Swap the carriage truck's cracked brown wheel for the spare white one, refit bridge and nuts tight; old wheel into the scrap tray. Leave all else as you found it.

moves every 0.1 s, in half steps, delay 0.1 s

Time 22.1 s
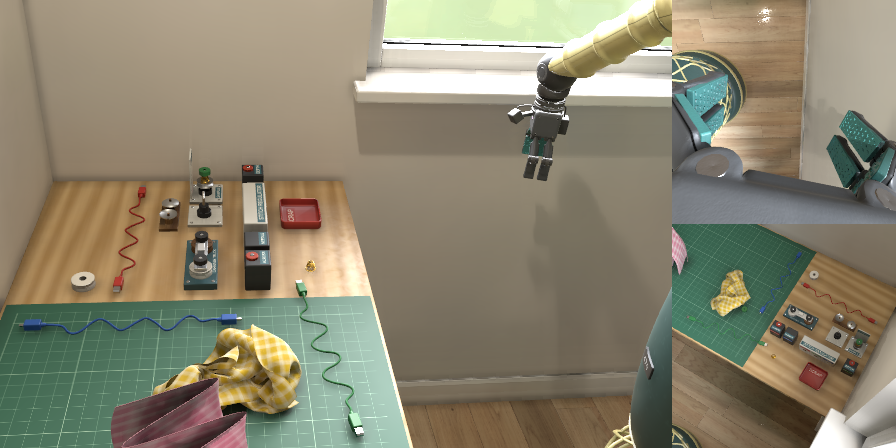C533 R627687618500600500519500598112e665561528

hold
B504500503
B513500512
B526501523
R494502499 B538501533
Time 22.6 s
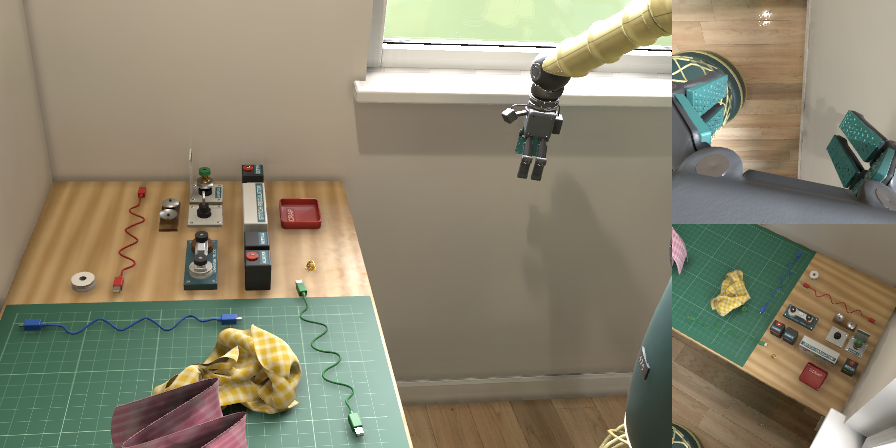C533 R620687616500600500517500599112e662561528

B548502541
R496500499 B555502549
B560503552
R498500498 B563503555
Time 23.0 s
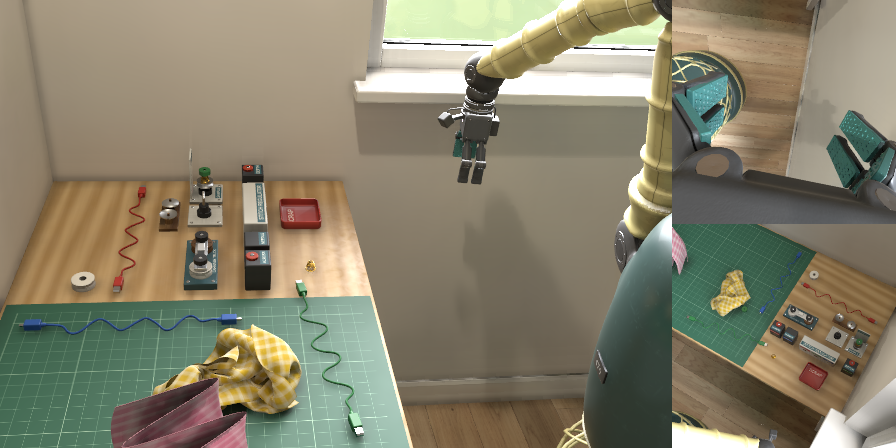C533 R581687607500600500504500600112e637561525

B562503553
B558503550
B551502544
B542501535
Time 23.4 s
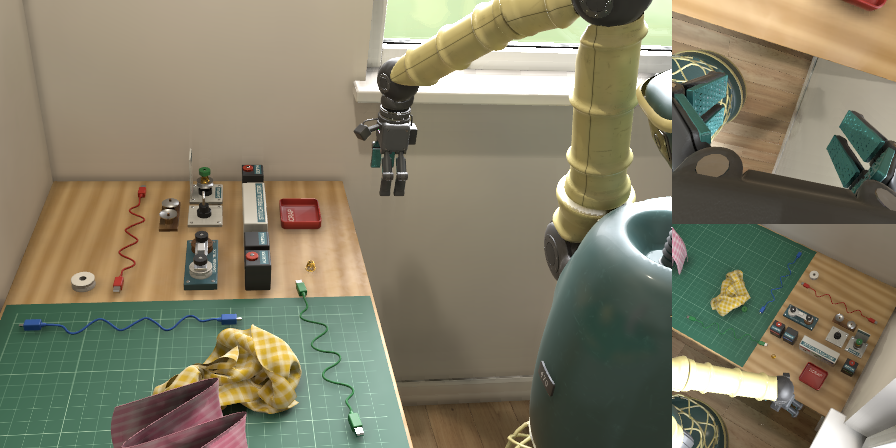C533 R536688588501600500488500599112e604561516

B531501526
B518501516
R506498503
hold
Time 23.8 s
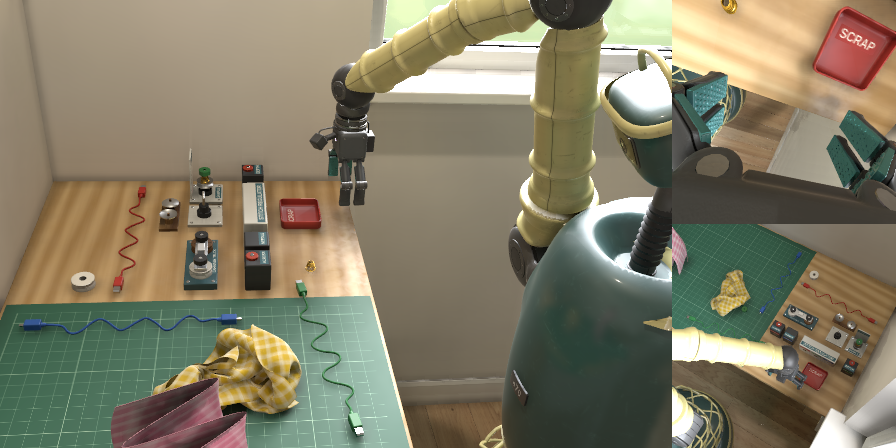C533 R518688579501600500481500598112e587561510

R504498501
hold
hold
hold
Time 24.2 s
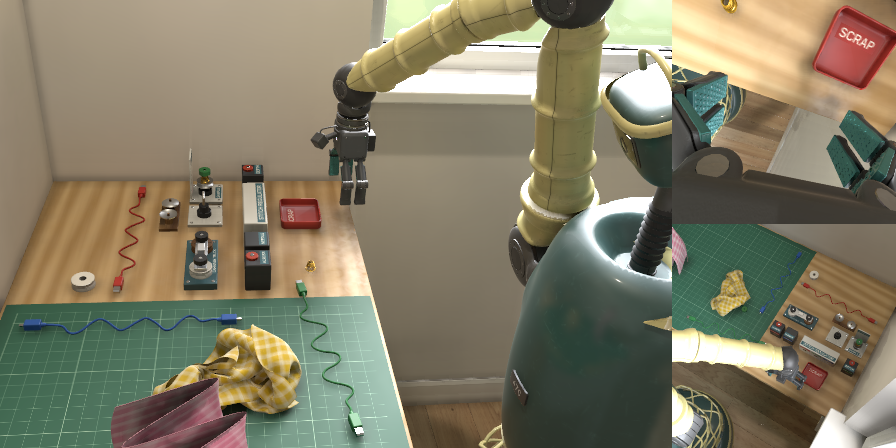C533 R518687579500600500481500598112e587561510

hold
hold
R483494491500526500490
R463486481500554500480
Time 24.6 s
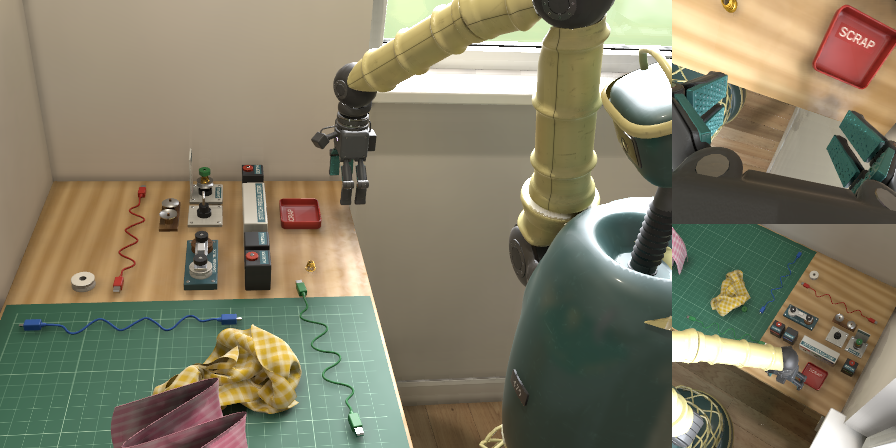C533 R518687579500600500484500599112e587561510

R439480466500562500500
R423476457500562500489e446532433
R407472452500562500500e465518471
R396468446500562500490e477510494
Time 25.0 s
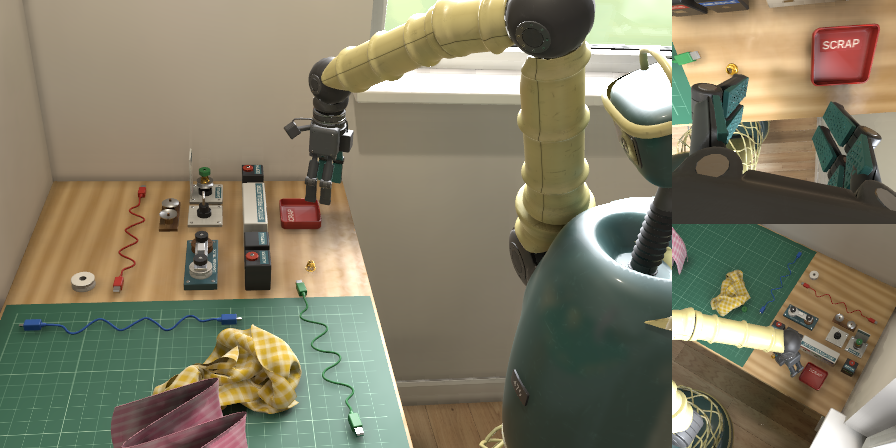C533 R504683571500600500530500595082e576567496

R393464443498562502500e472510497
R391464440498562502500e468512498
R391464440500564502500e464512505
R392468445500564502500e462512507
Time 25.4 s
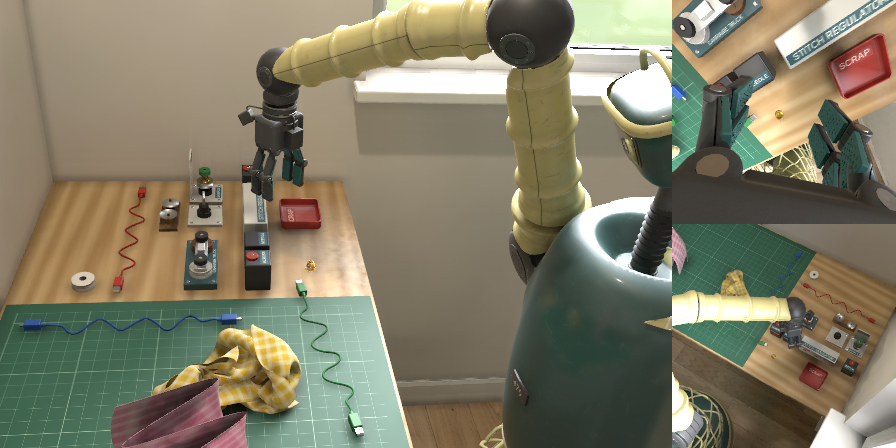C533 R481675559501600500571499571072e570570493

R400468448500562502500e456520498
R409472452498562502497e456522494
R428476462498562502500e466518498
R450482474500558502500e480506508
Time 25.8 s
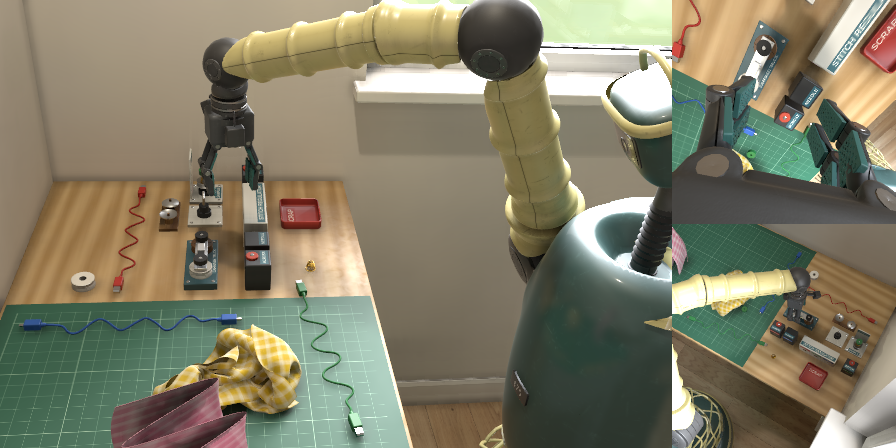C533 R460668548501600500595499530069e560574492

R474490487500536502500e493500513
hold
hold
hold
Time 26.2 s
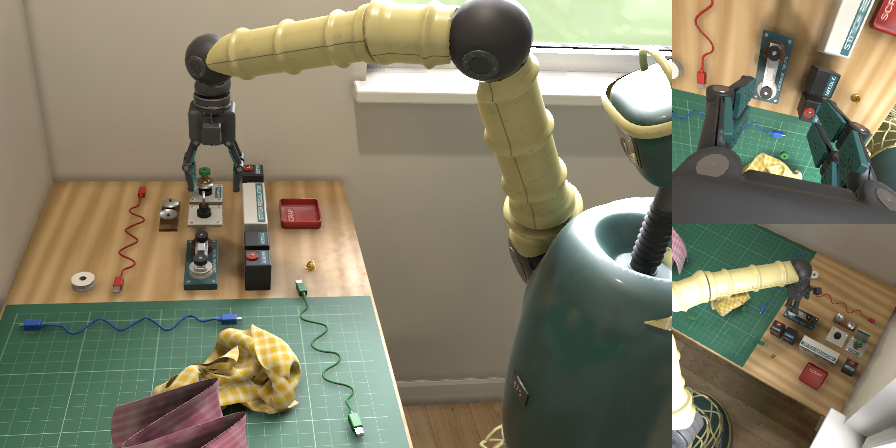C533 R455667545501600500600499508069e557575493

hold
R491516504500500500485
R480536510500498500469
R471562515
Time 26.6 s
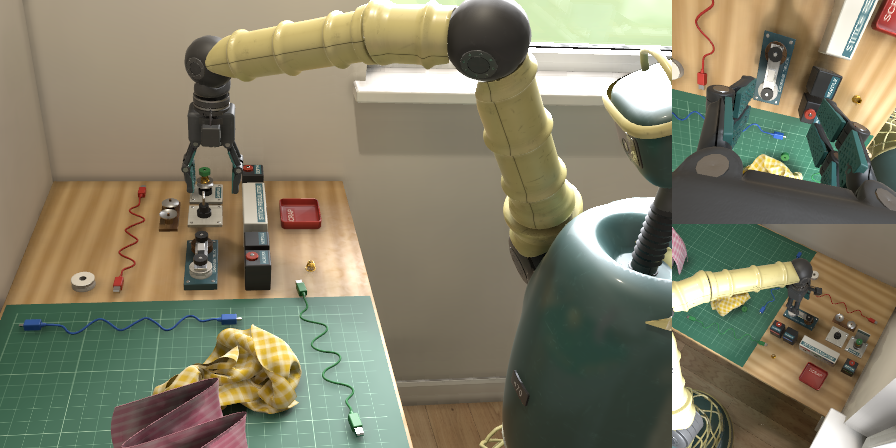C533 R454669546500600500600500509063e556576494

R471580515500498500479
R478584510
R486576508500498502500
R495556503
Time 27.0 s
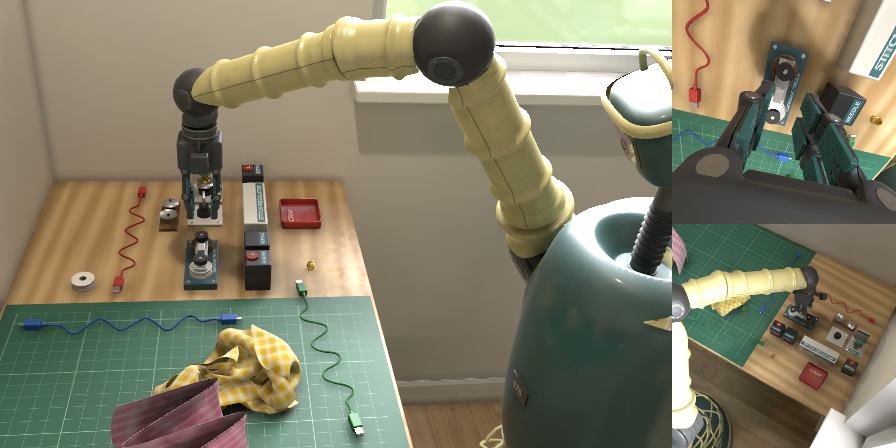C533 R448686549501600500599499510032e546580498

R500534500502498500500
R500516498
R500506498
hold
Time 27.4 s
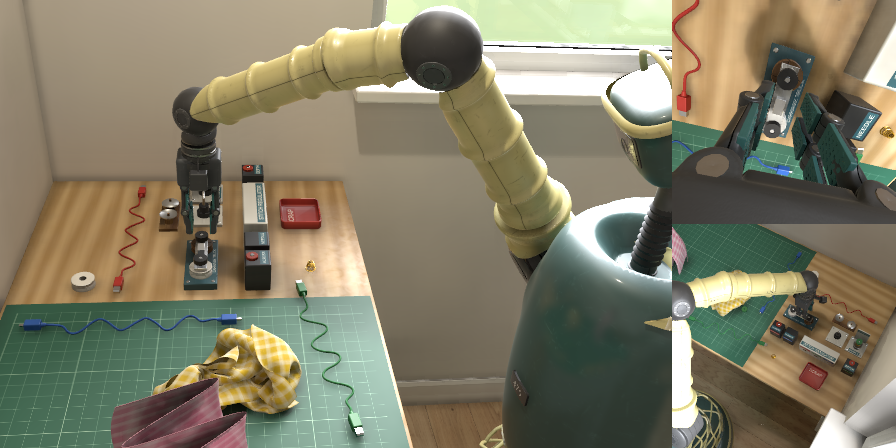C533 R447693549501600500599499511032e542582499

hold
hold
hold
R500514500
R498528500
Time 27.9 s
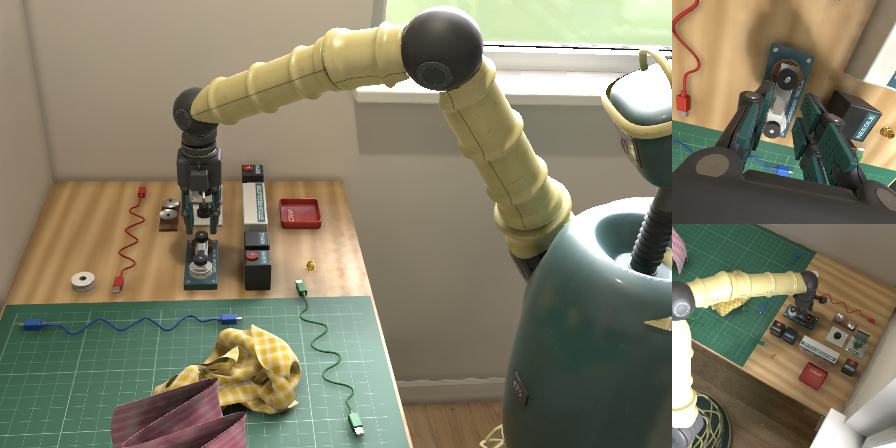C533 R448693549500600500599500511032e542582499

R496540499
R498540500
R500530498
R500518498
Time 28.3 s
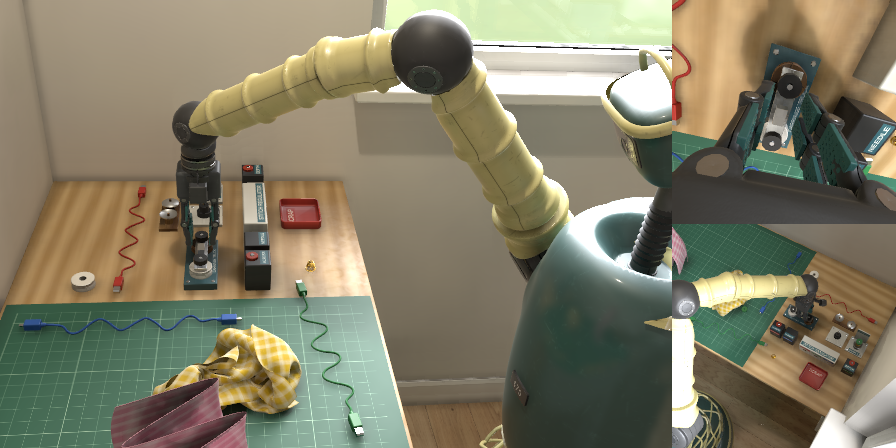C533 R447700549500600500599500511032e539584500

R492508498
R484502507
R483500546e478506528
R486500583e476504550
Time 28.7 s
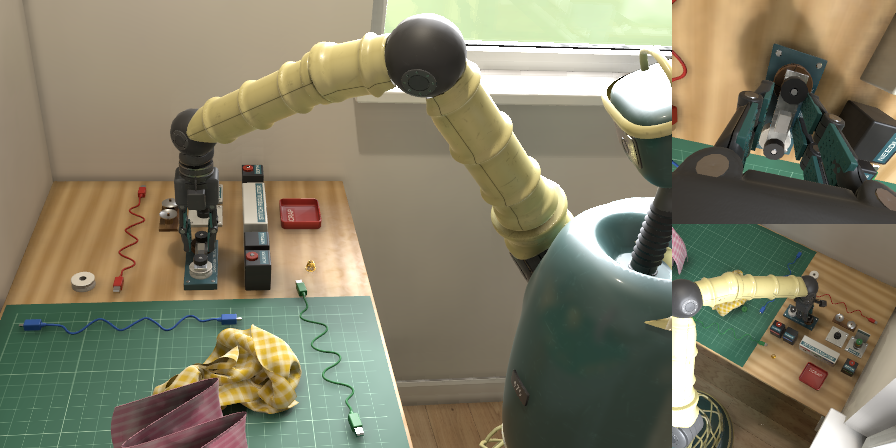C533 R446703549501600500599499511034e537586501

R501500567e492496541
R523500521e514488511
R527498456e526488468
R518496418e527494442
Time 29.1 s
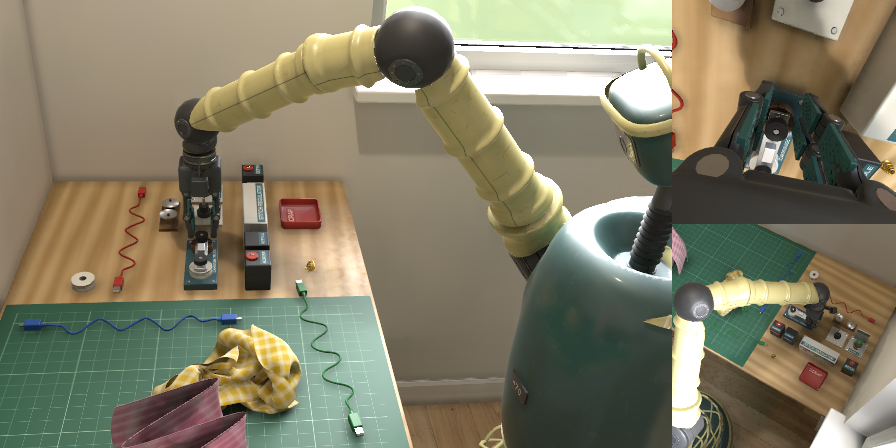C533 R446703560501600500599499511033e535585508

R501496433e510502457
R482496478e489510492
R476498542e476510532
R485502581498500500500e475506556
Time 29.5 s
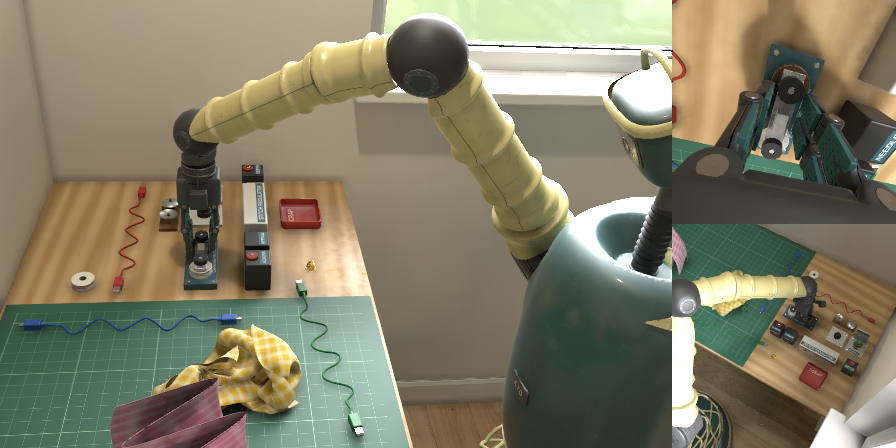C533 R446703549500600501599500511032e537586500

R504502566
R523502521
R527500456
R518496416
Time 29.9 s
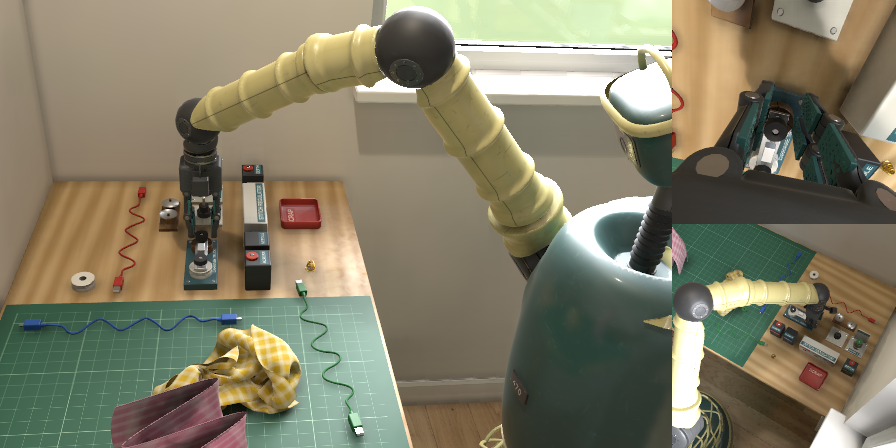C533 R446703561500600500599500511033e535585507

R501496433
R481496480
R474500542
R485504579
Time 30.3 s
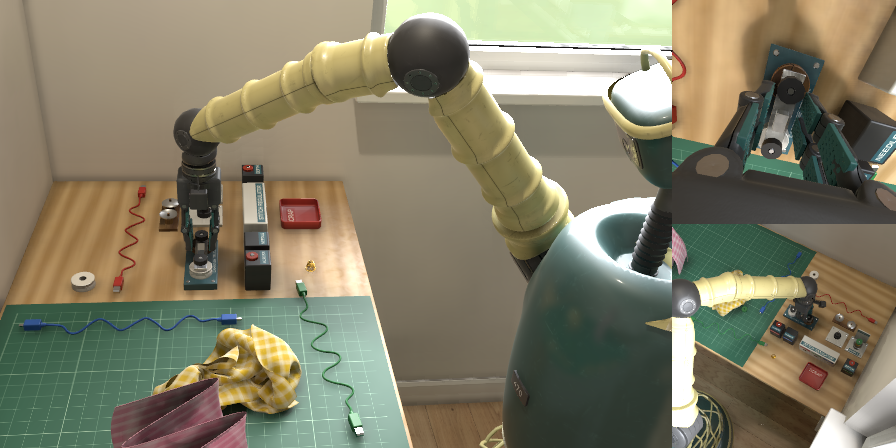C533 R446702549500600501599500511032e537586500

R504502566
R522504523
R527500456
R518496416e526496438
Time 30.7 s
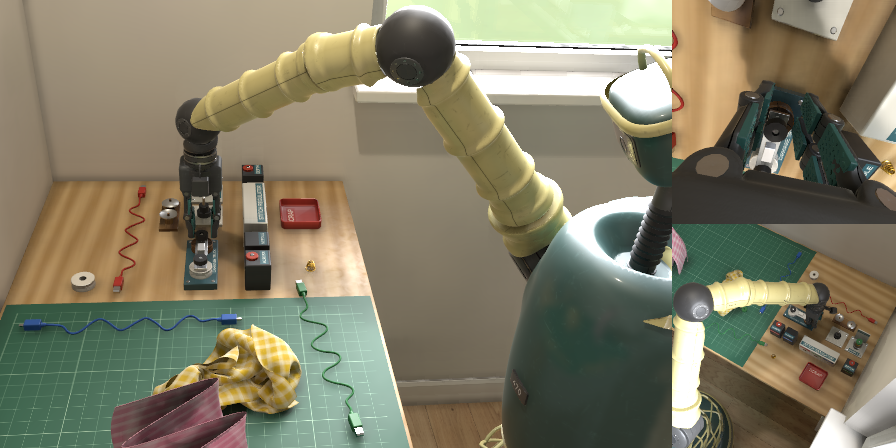C533 R446703561500600500599500511033e535585508

R501494433e509506453
R481496480e488510490
R475500544e474510532
R485504579
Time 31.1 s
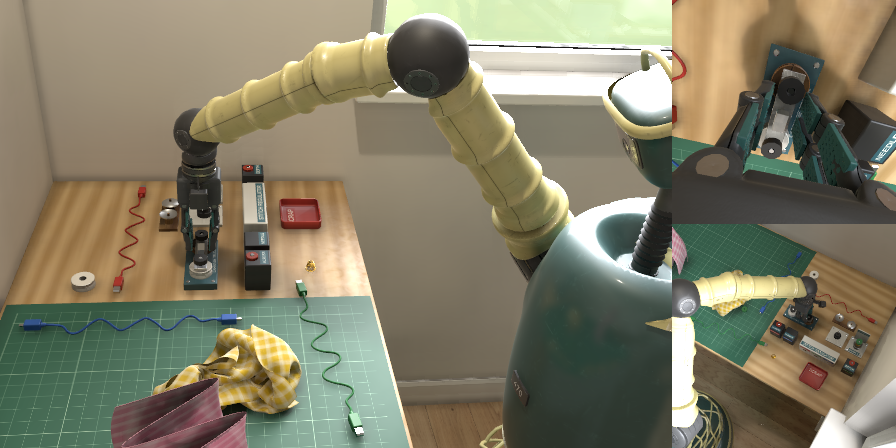C533 R446702549500600501599500511032e537586500

R502502562
R523502521
R526498458
R518496418
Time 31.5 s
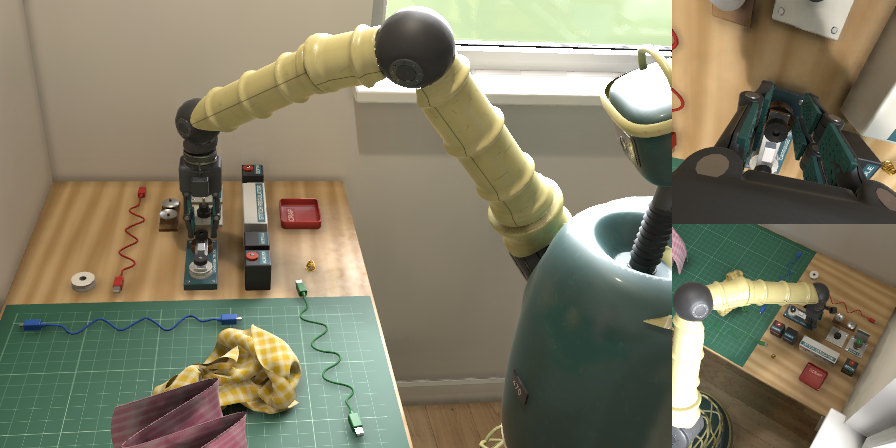C533 R446703561500600500599500511033e535585507

R501496431
R482496478
R476500540
R485504579
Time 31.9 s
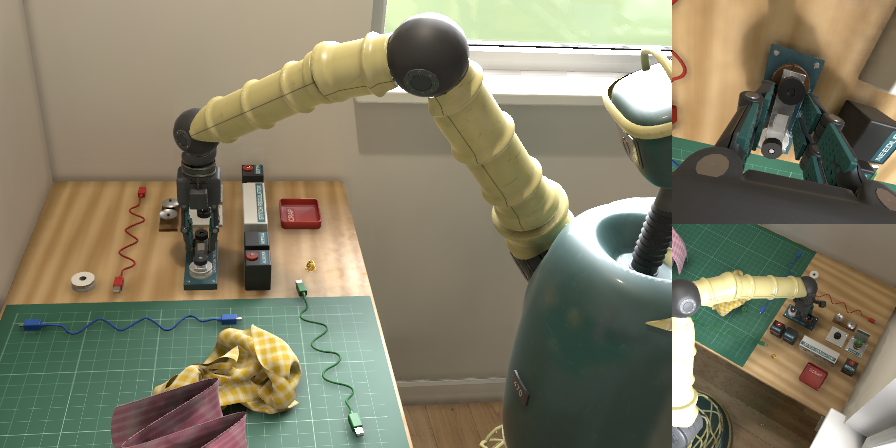C533 R446702549500600501599500511032e537585500

R504504564
R522502523
R526498458
R520494416e528496438
